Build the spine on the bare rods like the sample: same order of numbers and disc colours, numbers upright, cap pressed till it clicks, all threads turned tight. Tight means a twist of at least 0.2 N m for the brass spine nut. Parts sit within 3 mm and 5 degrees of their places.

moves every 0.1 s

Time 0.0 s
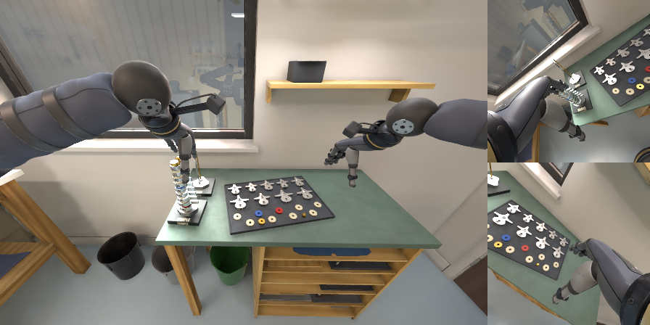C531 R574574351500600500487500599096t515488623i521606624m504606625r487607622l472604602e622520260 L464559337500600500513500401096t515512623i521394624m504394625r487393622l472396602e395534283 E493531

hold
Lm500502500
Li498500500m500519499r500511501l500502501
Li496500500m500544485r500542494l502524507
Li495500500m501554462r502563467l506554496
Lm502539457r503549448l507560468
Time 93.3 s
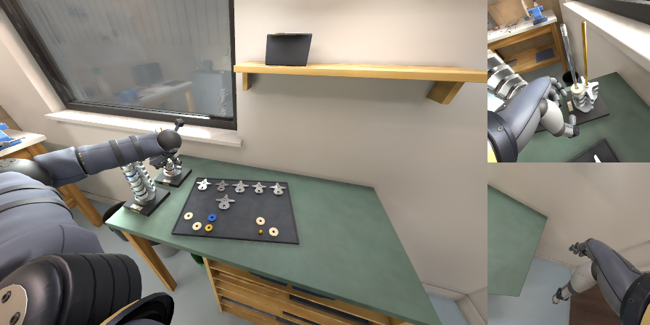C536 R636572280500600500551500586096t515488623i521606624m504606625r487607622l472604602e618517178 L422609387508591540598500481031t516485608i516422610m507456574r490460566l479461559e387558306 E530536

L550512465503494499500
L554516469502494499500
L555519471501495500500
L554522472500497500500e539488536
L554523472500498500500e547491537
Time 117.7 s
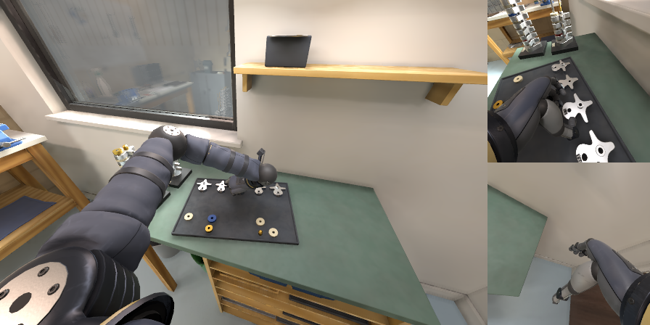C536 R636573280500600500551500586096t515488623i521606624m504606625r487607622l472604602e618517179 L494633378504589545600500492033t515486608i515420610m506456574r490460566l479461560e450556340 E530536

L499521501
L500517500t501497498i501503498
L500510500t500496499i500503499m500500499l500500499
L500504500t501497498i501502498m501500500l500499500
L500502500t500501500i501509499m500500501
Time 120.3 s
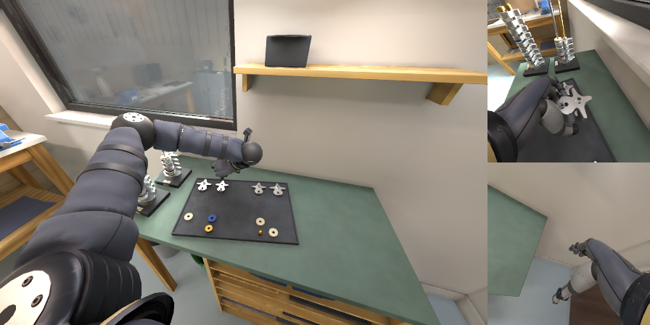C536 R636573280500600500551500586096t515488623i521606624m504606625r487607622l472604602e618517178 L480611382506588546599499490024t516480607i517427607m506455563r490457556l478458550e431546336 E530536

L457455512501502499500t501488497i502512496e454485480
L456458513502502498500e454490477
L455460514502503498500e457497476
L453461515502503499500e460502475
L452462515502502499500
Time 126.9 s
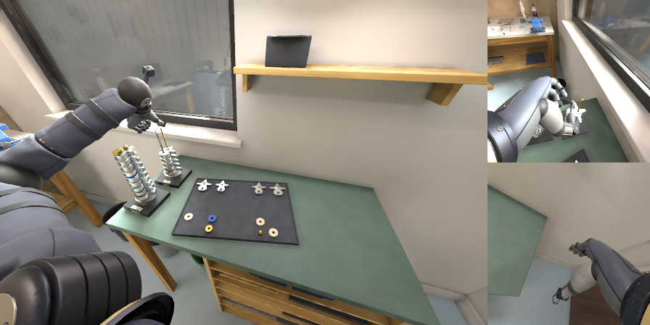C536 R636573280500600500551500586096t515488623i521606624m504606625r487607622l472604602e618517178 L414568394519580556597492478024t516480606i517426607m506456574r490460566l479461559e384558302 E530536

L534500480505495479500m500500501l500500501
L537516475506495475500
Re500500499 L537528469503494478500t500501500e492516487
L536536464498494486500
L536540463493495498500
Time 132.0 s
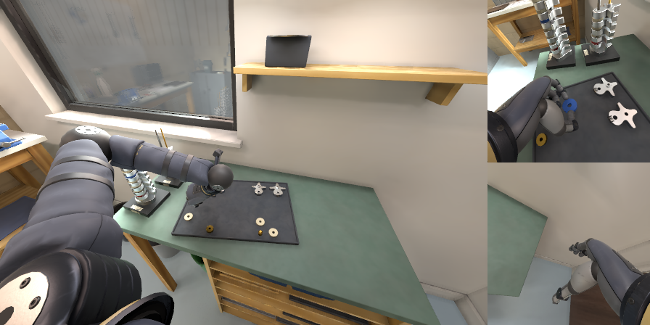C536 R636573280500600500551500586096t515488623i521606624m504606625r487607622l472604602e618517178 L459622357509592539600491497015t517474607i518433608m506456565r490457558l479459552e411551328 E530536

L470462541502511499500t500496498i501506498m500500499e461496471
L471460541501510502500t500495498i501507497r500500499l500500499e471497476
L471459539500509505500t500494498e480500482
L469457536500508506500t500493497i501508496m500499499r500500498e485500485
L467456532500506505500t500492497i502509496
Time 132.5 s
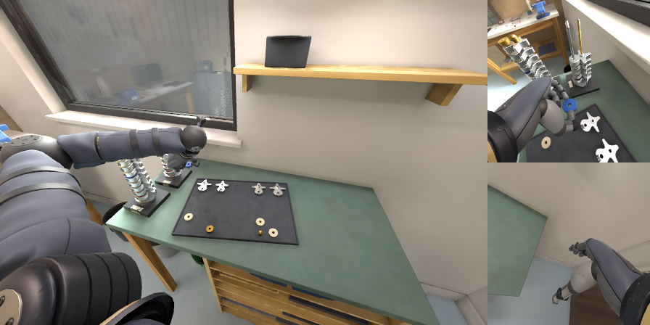C536 R636573280500600500551500586096t515488623i521606624m504606625r487607622l472604602e618518178 L444602376511592537598496482015t517474607i517433608m506455564r490458557l478459551e395550315 E530536

L465454528500505504500r500499499
L464454524500504503500m500500499
L462454523500503502500i501509496
L461457523500502501500
L460465524501502501500
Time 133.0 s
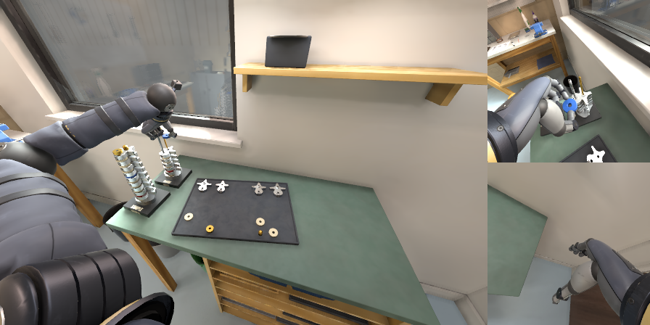C536 R636573280500600500551500586096t515488623i521606624m504606625r487607622l472604602e618517178 L424577390510593536597499475015t517474607i518434608m506455562r490457556l478459551e390551310 E530536

L462475524
L470488520
L480497515
L490501509
Lt500495497i501506497l500499500
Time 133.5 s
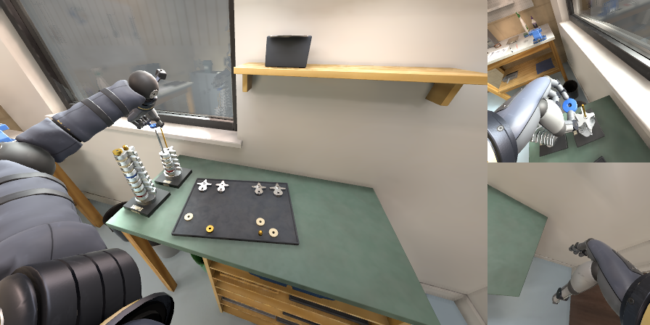C536 R636573280500600500551500586096t515488623i521606624m504606625r487607622l472604602e619517178 L410571400510593536596500474015t517474607i518434608m506455562r490457556l478459551e390551309 E530536

Lt500497498i500504498
Lm500501501r500501501l501500501
L500500500m500501502
Li501505498r500501501
hold
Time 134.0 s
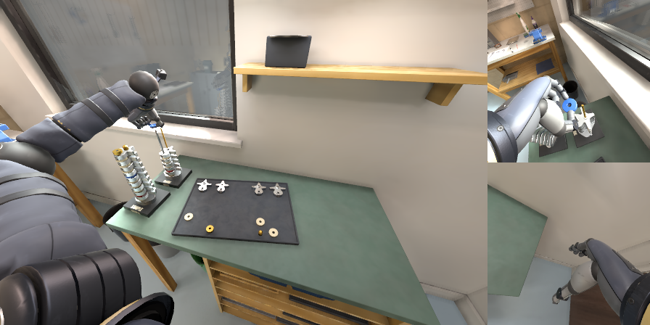C536 R636573280500600500551500586096t515488623i521606624m504606625r487607622l472604602e618517178 L409571400510593537596500474015t517474607i517433608m506456564r490458557l479458552e390551309 E530536

hold
L501505499501500502500
L502509498502500504500
L501511499
L500511500
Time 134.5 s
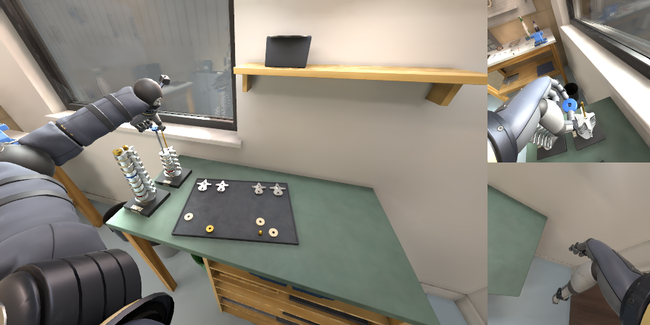C536 R636573280500600500551500586096t515488623i521606624m504606625r487607622l472604602e618517178 L410574400506592538596504474015t517474607i517433608m506456564r490458557l479458552e389552309 E530536

L499515500
L500520499
L500528499
L500536500
L500541500
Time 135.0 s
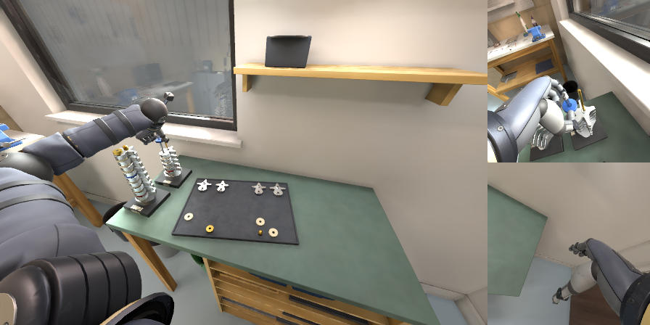C536 R636573280500600500551500586096t515488623i521606624m504606625r487607622l472604602e618517178 L410587399506592538596504474015t517474607i517433608m506456564r490458557l479458552e388556307 E530536

L500539500
L500530500
L500520500t499498499i500504499m500500501
L500510499t500499500i500501500m500500501
L500504499t500501500i500499500m500500499
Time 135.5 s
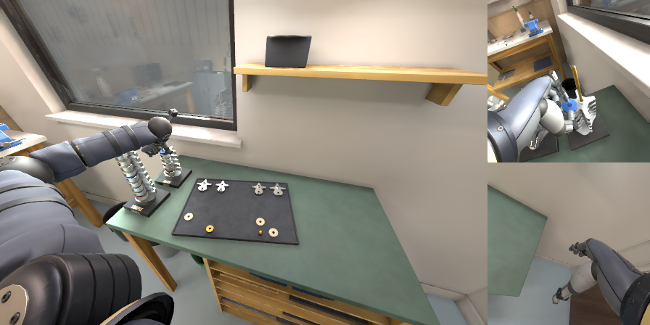C536 R636573280500600500551500586096t515488623i521606624m504606625r487607622l472604602e618517178 L410601399506592538596504474015t517474607i517433608m506456565r490458557l479458552e387558307 E530536

L500502500t500503500i500498500m500500499
Lt500504500i500496500
Lt499506500i499493499m500501505r500501504l500500502
Lm500501507l500500503
Lm500501507l500501504
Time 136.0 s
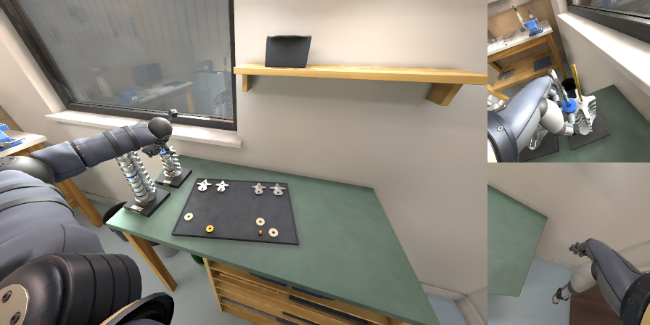C536 R636573280500600500551500586096t515488623i521606624m504606625r487607622l472604602e618517178 L410602399506592538596504474025t516481607i516426607m506457570r490459561l478459554e387558307 E530536

L500494499m500500505r500500502l501502505
L500483499r500500502
L501471496r500500502l500501503
L501460489r500500502
L502457485t499504501i499496501r500500502
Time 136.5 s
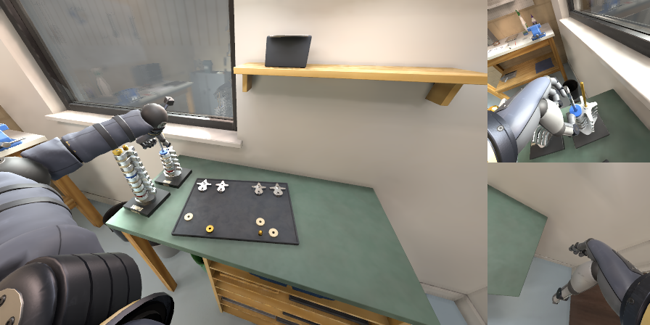C536 R636573280500600500551500586096t515488623i521606624m504606625r487607622l472604602e618517178 L410588396506592538596504474025t516481607i516425607m506457574r490459564l478461559e386557305 E530536

L504462484m500500501r500500502
L509473485
L514487487i500499500r500501501
L521502488
L529517489500499500500
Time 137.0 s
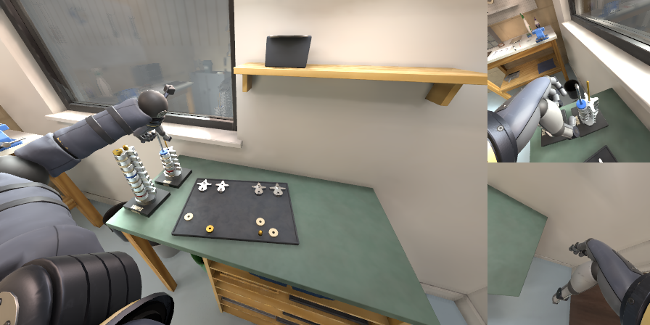C536 R636573280500600500551500586096t515488623i521606624m504606625r487607622l472604602e618517178 L418580389506592539596504474031t515485608i516421608m506457574r490460566l478461560e386556305 E530536

L535530489
L538539489501499499500e510493511
L540543487501499498500e513491514
L540543483501498496500
L539541478501497495500
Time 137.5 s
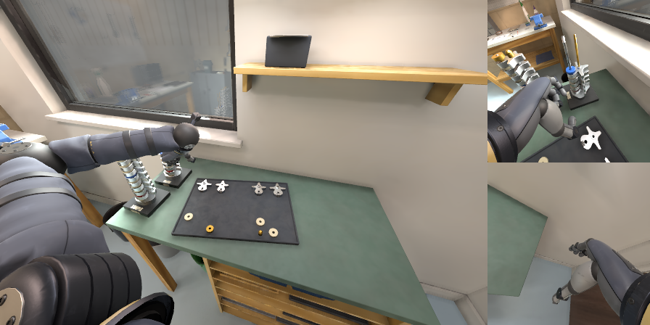C536 R636573280500600500551500586096t515488623i521606624m504606625r487607622l472604602e618517178 L439602381508591541597501477031t515485608i516421608m506457574r490460566l478461560e392553312 E530536

L538539473501497494500
L536534471501497493500
L534528473501497494500
L538523479500497496500
L547519486500497497500e544492531
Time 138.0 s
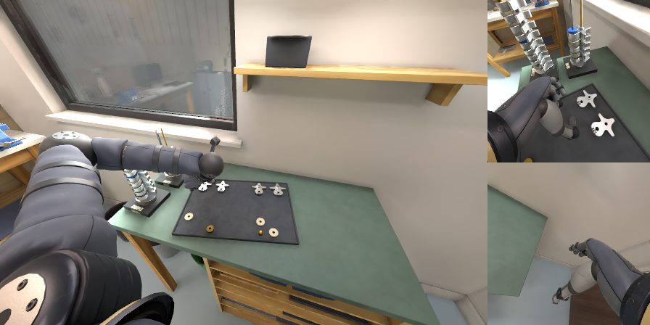C536 R636573280500600500551500586096t515488623i521606624m504606625r487607622l472604602e619517179 L461618368514589543598493483031t515485608i516421608m506457574r490460566l478461560e404552323 E530536

L556517492500497499500
L560515497500498501500
L561513501500498502500
L561511503500498502500
L562510505500498502500
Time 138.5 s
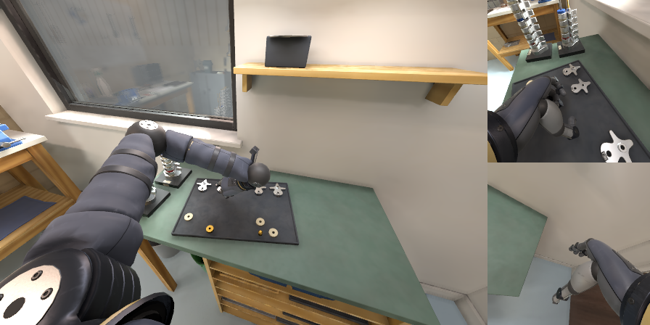C536 R636573280500600500551500586096t515488623i521606624m504606625r487607622l472604602e618517178 L493626367509589544599496488031t515485608i516421608m506457574r490460566l478461560e439552339 E530536

L562510507500498503500
L561509507
L561508508500499502500
L557507509501499501500
L550506508501499500500
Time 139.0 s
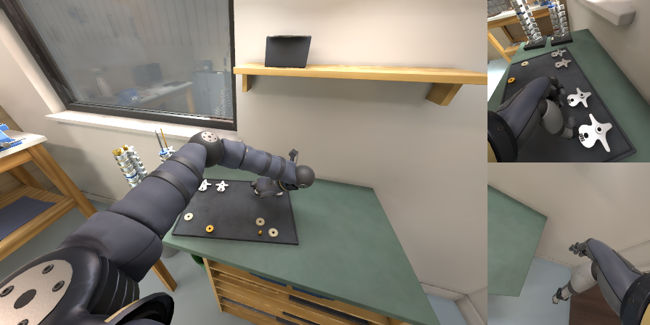C536 R636573280500600500551500586096t515488623i521606624m504606625r487607622l472604602e618517178 L525630372504589545600500491031t515485608i516421608m506457574r490460566l478461560e474559338 E530536

L540504507501499500500
L531503506
L521502505
L510500503
L502500501
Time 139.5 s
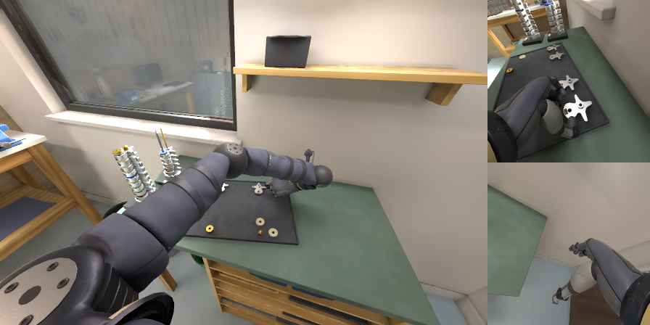C536 R636573280500600500551500586096t515488623i521606624m504606625r487607622l472604602e618517179 L538632374504589545600500492031t515485608i516421608m506457574r490460566l478461560e490564332 E530536

hold
hold
hold
hold
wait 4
L499500501
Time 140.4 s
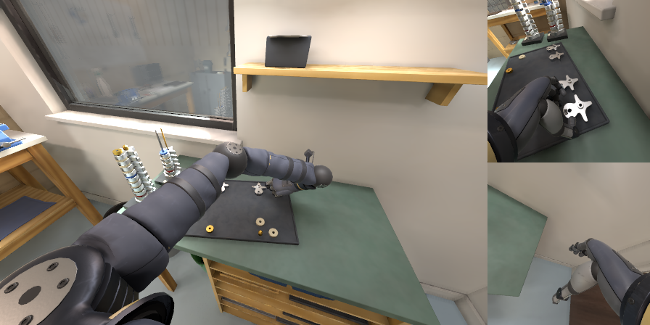C536 R636573280500600500551500586096t515488623i521606624m504606625r487607622l472604602e618517178 L538632374504589545600500492031t515485608i516421608m506457574r490460566l478461560e490563332 E530536

hold
hold
hold
L500510500
L499519500
L499521500
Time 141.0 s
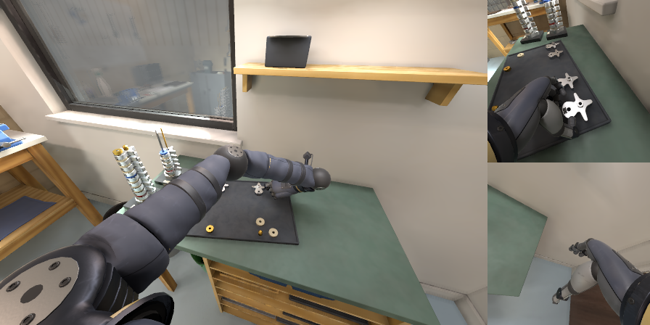C536 R636573280500600500551500586096t515488623i521606624m504606625r487607622l472604602e618517179 L537636375504589545600500492031t515485608i516421608m506457574r490460566l478461560e491566331 E530536

L499517501
L499510501
L500503500
hold
Lt501497499i501503499
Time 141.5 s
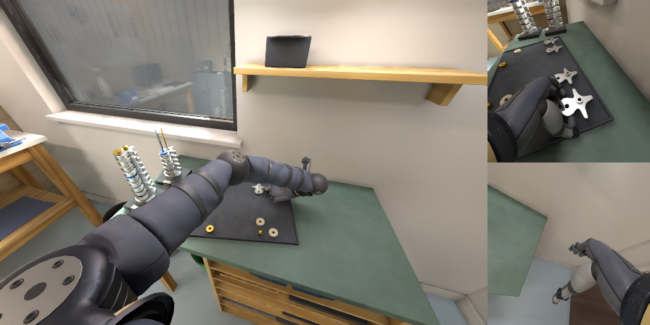C536 R636573280500600500551500586096t515488623i521606624m504606625r487607622l472604602e618517179 L537640375504589545600500492031t515485608i516421608m506457574r490460566l478461560e491569331 E530536

Lt500497500i500503499m500499500
L500501500t501493499i501507498m500500498r500500497l501500498
Lt501489498i501509497m500500497
Lt501493499i501505499m500500497r500500497l501500497
L499501501t500493499i500505499m500500497r500500497
